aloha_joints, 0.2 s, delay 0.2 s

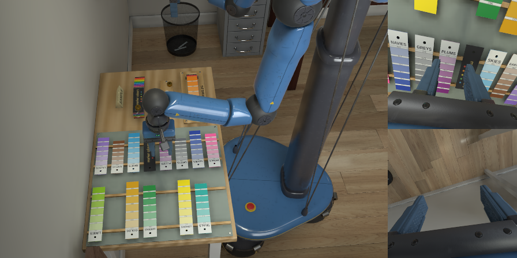R joints 33 15 98 0 -113 -33, 448 -455 94, 0 0 -100, 0 100 0, 94. L joints 12 1 110 0 -112 -94, 424 290 65, -1 0 -100, 99 15 -1, 43. Torso joints 695. Base. Camera 260 1079 1121, 5 -64 -77, -100 -6 -1
[0.214, 0.021, 1.928, 0.002, -1.955, -1.638, 0.46, 0.577, 0.268, 1.704, 0.000, -1.973, -0.576, 1.00, 0.695, 0.000, 0.000, 0.000]

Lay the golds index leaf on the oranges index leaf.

[0.425, 0.185, 1.712, -0.007, -1.899, -1.850, 0.46, 0.576, 0.268, 1.704, 0.000, -1.973, -0.576, 1.00, 0.695, 0.000, 0.000, 0.000]
